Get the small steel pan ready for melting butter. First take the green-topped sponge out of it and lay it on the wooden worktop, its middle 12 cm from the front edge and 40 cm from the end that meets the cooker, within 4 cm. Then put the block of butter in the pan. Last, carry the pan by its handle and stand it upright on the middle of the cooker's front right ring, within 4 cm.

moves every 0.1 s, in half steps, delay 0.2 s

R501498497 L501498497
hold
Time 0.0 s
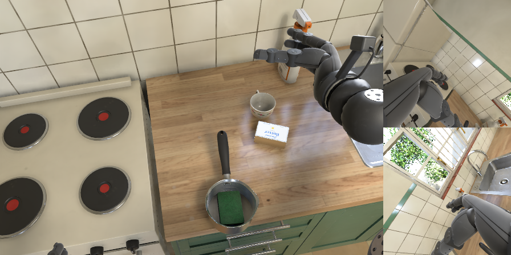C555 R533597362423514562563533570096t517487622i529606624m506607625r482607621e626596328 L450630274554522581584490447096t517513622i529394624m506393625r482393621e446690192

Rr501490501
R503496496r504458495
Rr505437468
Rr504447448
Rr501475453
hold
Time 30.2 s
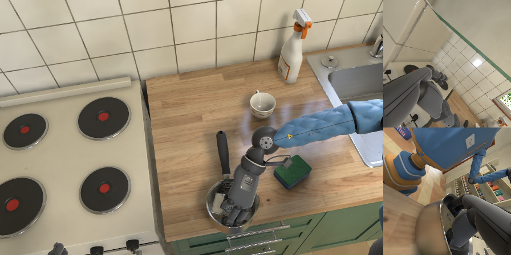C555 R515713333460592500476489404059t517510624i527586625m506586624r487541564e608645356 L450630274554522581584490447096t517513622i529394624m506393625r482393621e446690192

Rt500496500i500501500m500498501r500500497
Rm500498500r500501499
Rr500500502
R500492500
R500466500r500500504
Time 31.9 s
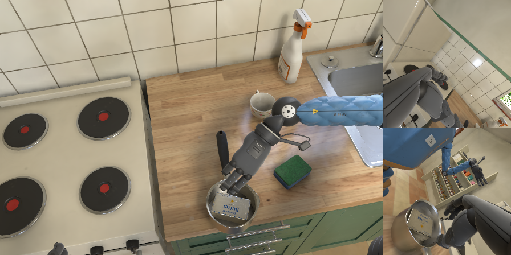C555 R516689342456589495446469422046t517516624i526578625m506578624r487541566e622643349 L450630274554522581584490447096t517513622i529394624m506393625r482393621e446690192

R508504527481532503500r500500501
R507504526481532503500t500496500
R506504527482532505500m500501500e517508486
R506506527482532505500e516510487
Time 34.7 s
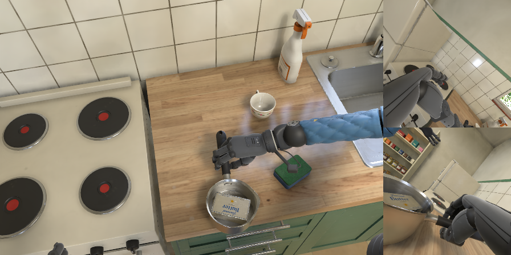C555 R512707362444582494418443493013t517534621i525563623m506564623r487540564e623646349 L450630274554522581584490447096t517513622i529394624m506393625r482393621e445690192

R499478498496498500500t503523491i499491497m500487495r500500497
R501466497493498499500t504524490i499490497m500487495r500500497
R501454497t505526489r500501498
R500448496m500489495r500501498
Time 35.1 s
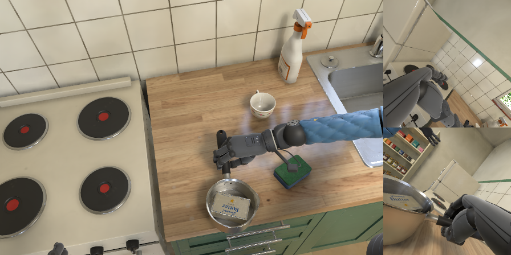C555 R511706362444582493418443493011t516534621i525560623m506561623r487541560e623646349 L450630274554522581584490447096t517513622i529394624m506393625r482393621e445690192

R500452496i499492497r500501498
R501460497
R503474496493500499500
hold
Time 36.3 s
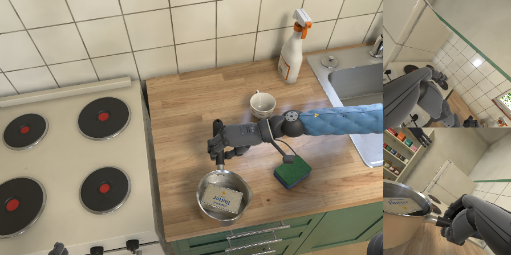C555 R505694363443582494418443501011t516533622i525559623m506559623r486544557e622645349 L450630274554522581584490447096t517513622i529394624m506393625r482393621e445690192

R392494511495540498500
R390490512495540498500
R390488512494538501500
R390488512494538501500
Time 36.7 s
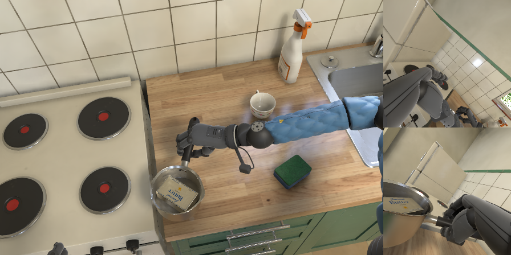C555 R479694368446583510421445527011t516533622i525560623m506559623r486544557e595644359 L450630275554522581584490447096t517513622i529394624m506393625r482393621e445690192

R391488514496540500500
R391492514496538500500
R398500513496536502500
R426520506496526502500
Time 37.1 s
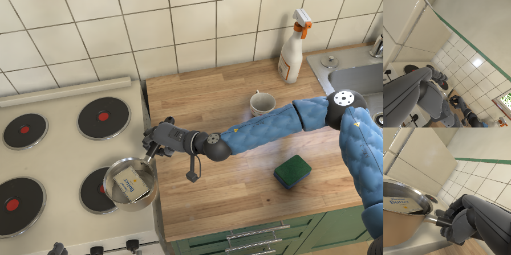C555 R458694371451584521430447547011t516533622i525560623m506559623r486544557e574644360 L450630274554522581584490447096t517513622i529394624m506393625r482393621e445690192

R458540503496516502500
R486538503
R498524501
R502506499
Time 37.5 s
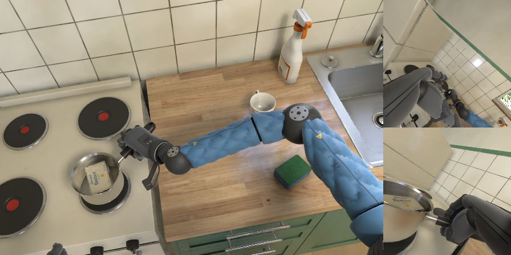C555 R441702374457585529440449561010t517533622i525560623m506559623r486544556e552651354 L450630274554522581584490447096t517513622i529394624m506393625r482393621e445690192

R503496496498500505500
hold
hold
hold
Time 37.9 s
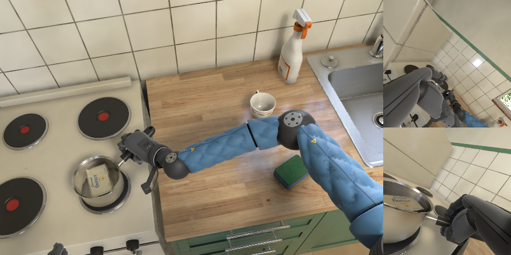C555 R441704374456585530440448561010t517533622i525560623m506559623r486544556e552653353 L450630274554522581584490447096t517513622i529394624m506393625r482393621e445690192

R502492499497500504500
R502496499501500502500t503514496i500495499m500495498
Rt500501500i500501500m500499500
R503494496t500499500m500501500
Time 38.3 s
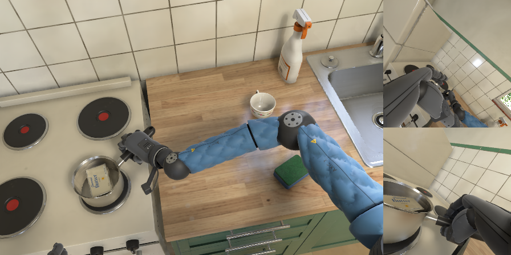C555 R441704374456584531440447560011t517533622i525561623m506559623r486544556e551653353 L450630274554522581584490447096t517513622i529394624m506393625r482393621e445690192

R504492495t500499500i500502500m500502500
R507492496t500499499i500502500m500502499e500492500
R507488496t501499499i500503500m500503499
R506486494t501493500i501509501m500511500r500499504
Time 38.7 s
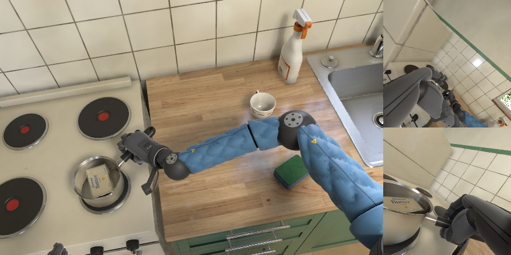C555 R441704374455584530441447561017t516529623i525563624m506562624r486543556e552652354 L450630274554522581584490447096t517513622i529394624m506393625r482393621e446690192

R510484492t501487501i501513501m500517501r500497506
R513476491t501487501m500514501r500498507
R520466487t500492500m500506500r500499506
R526452481t500499500r500500505
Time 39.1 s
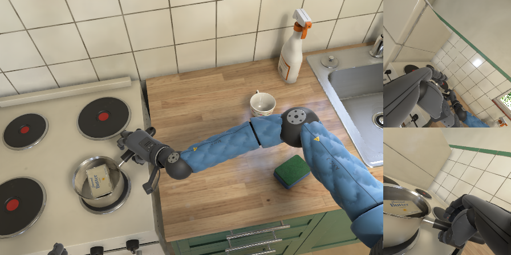C555 R442701373455584530441447561038t517519623i526573624m506575624r487541561e553651354 L450630274554522581584490447096t517513622i529394624m506393625r482393621e446690192

R532436475499500498500i500501500m500499500e529462511
R535428476e531458510
R531428478e527462508
R526440481t499501500e519472506
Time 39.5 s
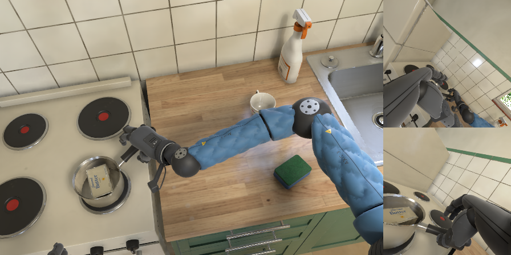C555 R448690369456584530441447561045t517516623i526577625m506578624r487541566e558645356 L450630274554522581584490447096t517513622i529394624m506393625r482393621e446690192

R517456486e513480502
R511474491e507486501
hold
hold
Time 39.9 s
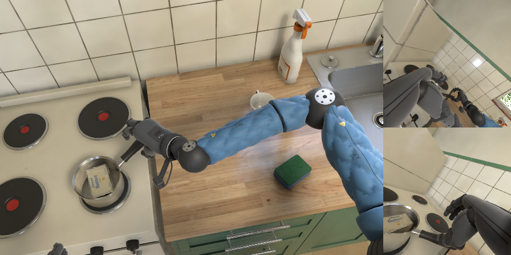C555 R453678366456584530441447561044t517517623i526577625m506577624r487541566e564638358 L450630274554522581584491447096t517513622i529394624m506393625r482393621e446690192

hold
hold
hold
hold
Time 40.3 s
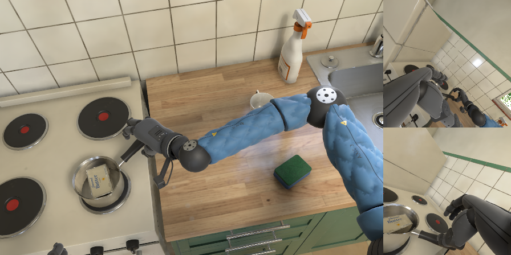C555 R453678366456585530440448561044t517517623i526577625m506577624r487541567e564638358 L450630274554522581584490447096t517513622i529394624m506393625r482393621e446690192

hold
hold
hold
hold
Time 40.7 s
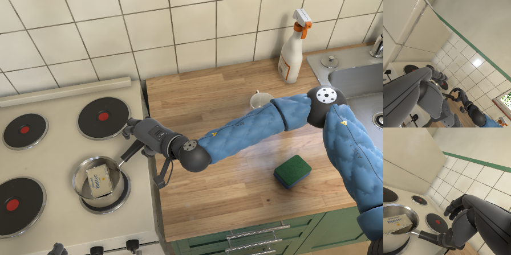C555 R453678365456585530440448561044t517517623i526577625m506577624r487541566e564638358 L450630274554522581584490447096t517513622i529394624m506393625r482393621e446690192

hold
hold
hold
hold
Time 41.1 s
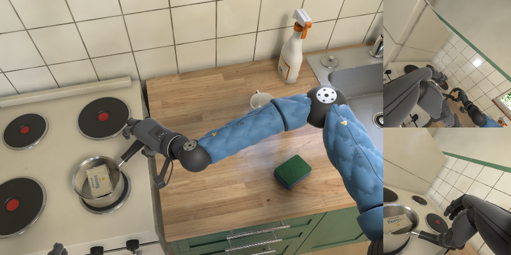C555 R453678365456585530440448561044t517517623i526577625m506577624r487541567e564638358 L450630274554522581584490447096t517513622i529394624m506393625r482393621e446690192

done
